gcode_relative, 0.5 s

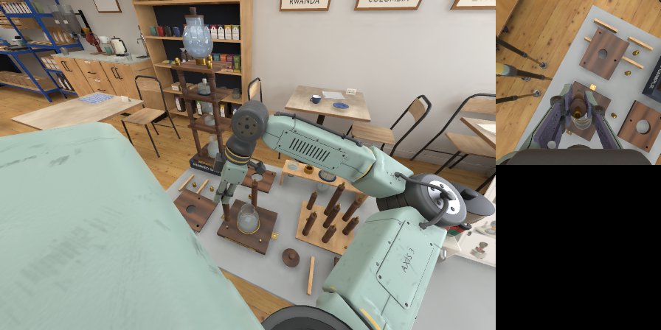R 362 340 225, -27 20 -94, 60 80 0, 20. Base. Head 48 42. Camera 212 63 615, 50 55 -67, 74 -67 0

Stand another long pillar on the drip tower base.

G91 G1 X-2.6 Y4.9 Z-4.2 A-0.1 B0.6 C1.5 S14.5
